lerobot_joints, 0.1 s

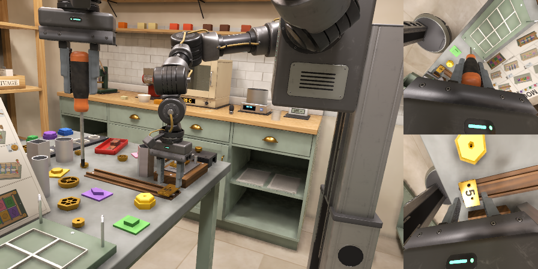R joints 81 -17 -113 84 -69 -6 -67, 389 90 43, 0 -1 -100, 98 -20 0, 48. L joints 134 51 -129 113 -78 22 77, 460 401 328, 0 0 -100, 93 37 0, 29. Torso joints 876. Base. Camera 149 869 388, 19 -95 -24, -97 -21 7
{"right_j1.pos": 81.4, "right_j2.pos": -16.8, "right_j3.pos": -113.3, "right_j4.pos": 84.0, "right_j5.pos": -68.8, "right_j6.pos": -5.8, "right_j7.pos": -67.0, "right_grip.pos": 44, "left_j1.pos": 133.7, "left_j2.pos": 51.4, "left_j3.pos": -128.7, "left_j4.pos": 113.3, "left_j5.pos": -77.8, "left_j6.pos": 22.4, "left_j7.pos": 76.8, "left_grip.pos": 26, "t1.pos": 876.1, "forward.pos": 0.0, "left.pos": 0.0, "turn_left.pos": 0.0}

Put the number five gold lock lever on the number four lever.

{"right_j1.pos": 79.9, "right_j2.pos": -17.2, "right_j3.pos": -114.6, "right_j4.pos": 82.2, "right_j5.pos": -67.5, "right_j6.pos": -6.7, "right_j7.pos": -68.2, "right_grip.pos": 44, "left_j1.pos": 133.7, "left_j2.pos": 51.5, "left_j3.pos": -128.7, "left_j4.pos": 113.4, "left_j5.pos": -77.8, "left_j6.pos": 22.5, "left_j7.pos": 76.8, "left_grip.pos": 0, "t1.pos": 876.2, "forward.pos": -0.1, "left.pos": 0.0, "turn_left.pos": 0.0}
